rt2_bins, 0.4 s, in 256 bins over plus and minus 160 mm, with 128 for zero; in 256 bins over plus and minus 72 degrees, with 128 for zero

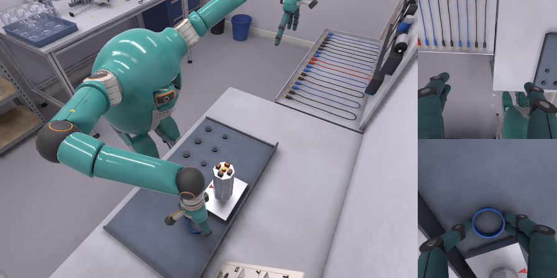R 552 -366 25, 1 0 -100, -94 33 -1, 57, tips 0 -36 145, 12 37 147, -12 38 147. L 485 349 301, 0 0 -100, 0 -100 0, 126, tips 0 75 145, 12 -74 147, -12 -74 147. Base. Camera 748 -564 728, -38 54 -76, 83 55 -2

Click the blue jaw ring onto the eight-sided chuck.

0 128 128 130 128 128 128 182 128 134 127 128 123 128 128 123 128 128 128 128 128 128 128 0 128 128 128 128 128 128 128 128 128 128 128 128
